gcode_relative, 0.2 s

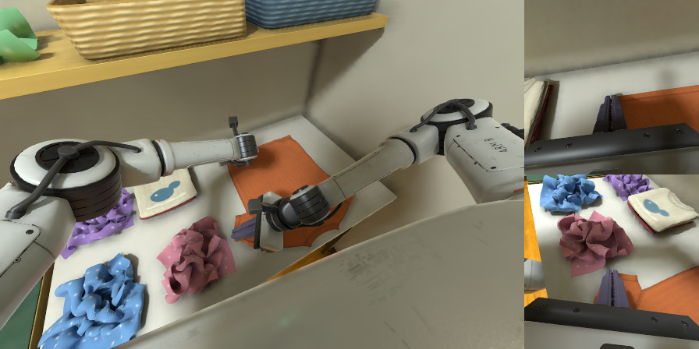R 328 -17 809, 26 58 -77, 92 -40 1, 3. L 633 -71 813, 67 9 -74, 14 -99 0, 3. Base. Head -20 52. Camera 140 -26 1311, 58 -21 -79, -34 -94 0

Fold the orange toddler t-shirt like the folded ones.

T1 G91 G1 X-0.4 Y3.9 Z15.7 A0.0 B0.0 C0.0 S1.7
T2 G91 G1 X-2.1 Y8.6 Z5.0 A0.4 B-0.6 C0.0 S0.3
